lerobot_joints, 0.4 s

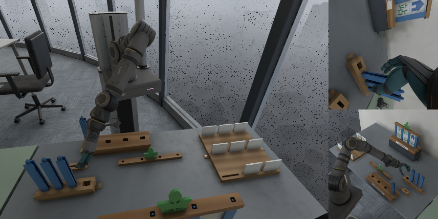R joints -16 58 -49 101 -40 -4 43, 513 -288 132, -17 -57 -80, 96 -28 -1, 46, tips 13 10 104, 17 68 105, 3 69 105. Torso joints 585. Base. Camera 999 -217 625, -73 38 -57, 45 90 2
{"j1.pos": -16.3, "j2.pos": 57.9, "j3.pos": -49.3, "j4.pos": 100.7, "j5.pos": -40.4, "j6.pos": -4.0, "j7.pos": 42.8, "grip.pos": 57, "thumb_x.pos": 12.5, "thumb_y.pos": 10.1, "thumb_z.pos": 104.5, "index_x.pos": 17.3, "index_y.pos": 68.5, "index_z.pos": 105.1, "middle_x.pos": 3.4, "middle_y.pos": 68.7, "middle_z.pos": 105.1, "t1.pos": 584.7, "forward.pos": 0.0, "left.pos": 0.0, "turn_left.pos": 0.0}

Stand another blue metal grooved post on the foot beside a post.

{"j1.pos": -6.0, "j2.pos": 61.7, "j3.pos": -42.8, "j4.pos": 89.4, "j5.pos": -42.2, "j6.pos": -1.7, "j7.pos": 41.7, "grip.pos": 57, "thumb_x.pos": 12.6, "thumb_y.pos": 10.0, "thumb_z.pos": 104.5, "index_x.pos": 17.3, "index_y.pos": 68.5, "index_z.pos": 105.0, "middle_x.pos": 3.5, "middle_y.pos": 68.8, "middle_z.pos": 105.1, "t1.pos": 584.7, "forward.pos": 0.0, "left.pos": 0.0, "turn_left.pos": 0.0}
